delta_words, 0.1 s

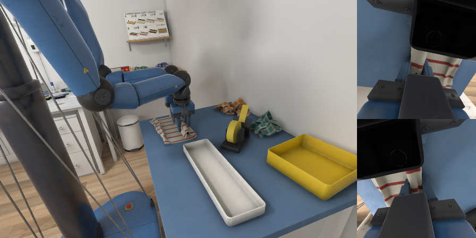R -15 380 723, -4 99 14, 96 0 28, 31. L -41 380 812, 3 99 -14, -96 -1 -27, 32. Base. Camera 397, -4 42 91, 100 10 0

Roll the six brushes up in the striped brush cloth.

R right 0 tipaway 0 close 1 L right 0 tipaway 0 close 1 B500500500
